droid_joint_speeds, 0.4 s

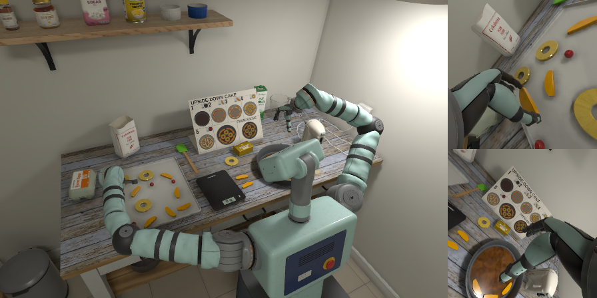R joints 137 81 -76 108 -118 113 -158, 470 -198 342, 0 0 -100, 100 0 0, 81, tips 13 -10 103, 18 89 104, 3 90 105. L joints 70 83 -51 70 110 -65 16, 635 487 65, 0 0 -100, -100 9 0, 39, tips 13 -4 105, 13 -74 106, 5 -37 56. Torso joints 165. Base. Camera -282 459 964, 70 -35 -62, -43 -90 4

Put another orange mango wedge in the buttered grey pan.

[0.00, 0.00, 0.00, -0.01, 0.00, 0.00, -0.01, 0.00, 0.000, 0.000, 0.000, 0.000, 0.000, 0.000, 0.000, 0.000, 0.000, -0.16, 0.49, 0.14, 0.75, 0.46, -0.02, -0.27, 0.70, 0.000, 0.000, 0.000, 0.000, 0.000, 0.000, 0.000, -0.001, -0.004, -0.002, 0.000, 0.000, 0.000]
